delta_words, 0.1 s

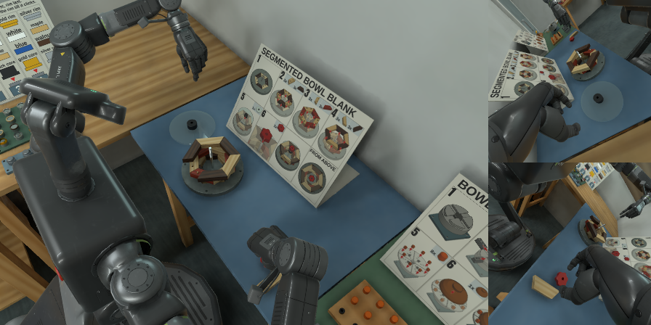R 44 834 354, 12 99 6, -64 3 77, 21, tips 15 22 124, 15 72 125, 6 44 74, -10 40 66, -21 39 59. L -175 767 956, -1 100 1, -59 -1 81, 22, tips 15 -21 124, 15 -73 125, 6 -44 74, -10 -40 66, -21 -39 59. Base. Camera 931, -1 79 61, 100 1 0

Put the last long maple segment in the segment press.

R right 10 down 23 near 18 tipnear 2 cw 1 tipleft 1 close 1t500500500i500500500m500500500r500500500l500500500 L right 0 close 1t500499500i500501500m499500500r500500500l500500499 B500500500
